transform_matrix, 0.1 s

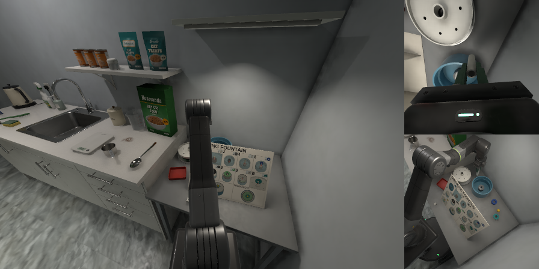R 762 20 157, 0 0 -100, 99 11 0, 20. Base. Camera -79 5 720, 82 4 -57, 5 -100 0
matrix: -0.107 0.994 -0.001 0.762 0.994 0.107 -0.005 0.020 -0.004 -0.002 -1.000 0.157; gripper: 0.020
base: 0.000 0.000 0.000

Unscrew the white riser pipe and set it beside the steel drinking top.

matrix: 0.033 0.999 -0.003 0.765 0.999 -0.033 0.001 0.027 0.000 -0.003 -1.000 0.117; gripper: 0.001
